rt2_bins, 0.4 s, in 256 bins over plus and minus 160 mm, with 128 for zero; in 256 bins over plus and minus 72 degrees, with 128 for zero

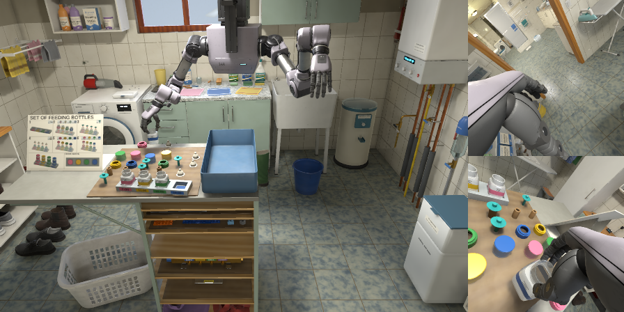R 332 -429 146, 0 0 -100, 71 -71 0, 37, tips 15 20 124, 23 72 125, 5 72 126, -12 42 56, -28 40 51. L 593 425 471, 0 0 -100, -100 0 0, 96, tips 15 12 123, 26 -105 124, 5 -106 125, -16 -106 122, -40 -102 103. Base. Camera 1892 346 851, -87 -17 -47, -18 98 -3

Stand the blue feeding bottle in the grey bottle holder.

0 128 128 128 128 128 128 196 128 128 128 128 128 128 128 128 128 128 128 128 128 128 128 128 128 128 128 128 128 0 128 128 128 128 128 128 128 128 128 128 128 128 128 128 128 131 110 141
